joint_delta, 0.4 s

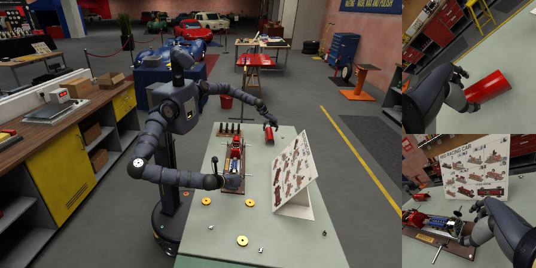R joints 29 69 -49 102 131 -35 -9, 475 -216 122, -21 79 -57, 96 27 2, 46, tips 15 5 124, 15 88 125, 6 43 74, -10 40 66, -21 39 59. L joints 37 72 -49 101 47 -56 49, 543 441 86, 0 -1 -100, -96 -27 0, 47, tips 15 -5 125, 15 -89 126, 6 -43 74, -10 -40 66, -21 -39 60. Torso joints 759. Base. Camera 728 -1092 892, -39 78 -49, 90 43 -3

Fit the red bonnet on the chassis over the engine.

R500500500500500500500499t500500500i500501500m500500500r500500500l500500500 L466476487470454540519501t500500500i500500500m500500499r500500500l499500500 B500500500
